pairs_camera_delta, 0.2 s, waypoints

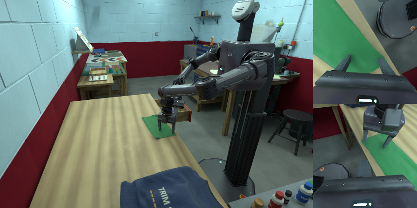R 135 87 1245, -15 91 -38, -99 -15 2, 0. L 68 176 1159, 1 91 42, 91 17 -38, 83. Base. Camera 1463, 0 -91 -42

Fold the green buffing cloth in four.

R: position x=+0 y=+0 z=+0 | L: position x=+1 y=-3 z=-2 rotation rx=-0.1 ry=+0.1 rz=+0.0 grip=+1 | base forward=+0 left=+0 turn_left=+0.0
